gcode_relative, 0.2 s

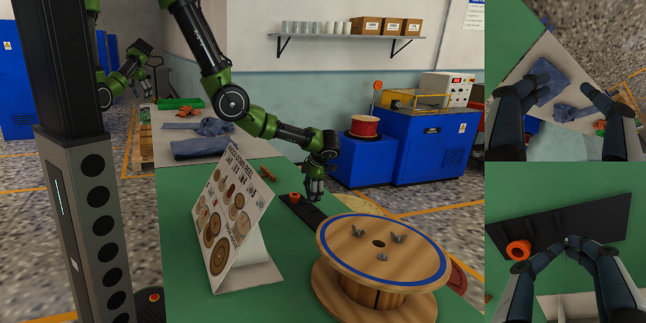R 487 -453 875, 0 0 -100, -56 -83 0, 5, tips 0 -12 145, 12 11 147, -12 9 147. L 365 422 1156, 21 15 -97, -20 97 11, 46, tips 0 32 146, 12 -31 146, -12 -31 146. Base. Camera -415 -905 1385, 70 61 -36, 66 -75 1

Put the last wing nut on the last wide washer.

T1 G91 G1 X-0.6 Y-2.0 Z12.9 A0.0 B0.1 C1.0 S0.0
T2 G91 G1 X0.0 Y0.0 Z0.0 A0.0 B0.0 C0.0 S45.8
